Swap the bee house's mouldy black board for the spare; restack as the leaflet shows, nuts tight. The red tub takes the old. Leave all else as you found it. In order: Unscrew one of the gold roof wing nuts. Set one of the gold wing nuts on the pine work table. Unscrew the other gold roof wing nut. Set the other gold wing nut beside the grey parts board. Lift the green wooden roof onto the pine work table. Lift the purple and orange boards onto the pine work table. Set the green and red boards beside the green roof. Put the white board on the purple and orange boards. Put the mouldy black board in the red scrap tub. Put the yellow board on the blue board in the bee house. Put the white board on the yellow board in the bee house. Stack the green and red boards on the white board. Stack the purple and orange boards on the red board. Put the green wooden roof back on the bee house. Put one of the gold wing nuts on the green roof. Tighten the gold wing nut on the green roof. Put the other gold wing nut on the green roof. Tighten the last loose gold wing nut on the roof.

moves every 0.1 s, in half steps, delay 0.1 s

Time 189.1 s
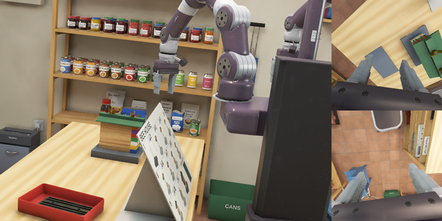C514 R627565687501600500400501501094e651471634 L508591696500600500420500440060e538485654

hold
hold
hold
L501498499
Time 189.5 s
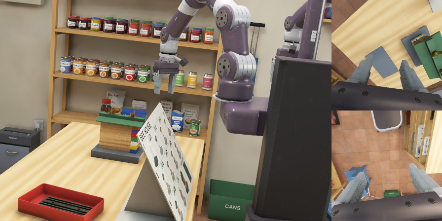C514 R627565687501600500400501501094e651471634 L508591696500600500420500440060e538485654

hold
hold
hold
hold
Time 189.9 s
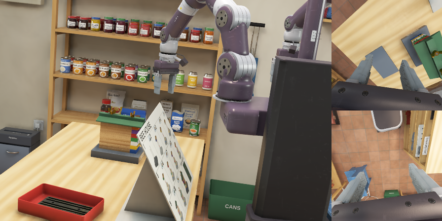C514 R627565687500600500400501501094e651471634 L508591696500600500420500440060e538485654

hold
hold
hold
hold
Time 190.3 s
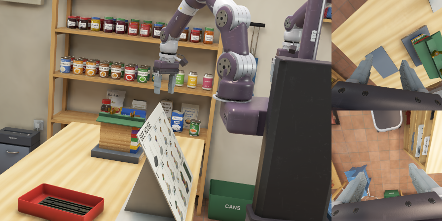C514 R627565687501600500400501501094e651471634 L508591696500600500420500440060e538485654

done
